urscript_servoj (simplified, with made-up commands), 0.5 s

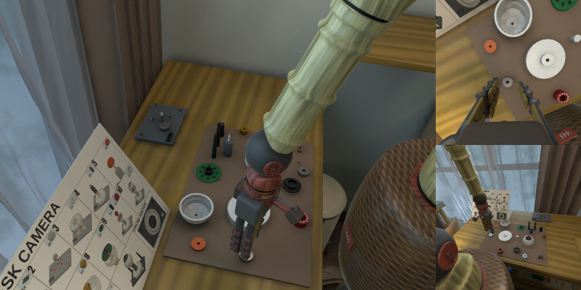R joints -7 9 46 107 -2 17 42, 444 47 76, 1 -1 -100, -55 -84 0, 46. Torso joints 271. Camera 541 537 829, -2 -72 -69, -100 -4 6
servoj([-0.1169, 0.1655, 0.8010, 1.8645, -0.0383, 0.2972, 0.7354])
rq_move(166)
set_torso([0.271])

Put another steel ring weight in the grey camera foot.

servoj([-0.1288, 0.2032, 0.8256, 1.8453, -0.0152, 0.2542, 0.7182])
